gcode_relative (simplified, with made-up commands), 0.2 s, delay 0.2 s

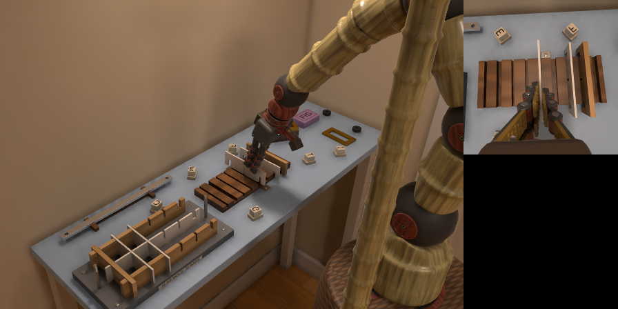R 495 122 76, 34 13 -93, 35 -94 0, 3. Camera -440 662 834, 74 -37 -56, -44 -90 2

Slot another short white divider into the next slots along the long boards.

G91 G1 X-14.2 Y24.8 Z27.0 A0.0 B0.0 C0.0 S0.0
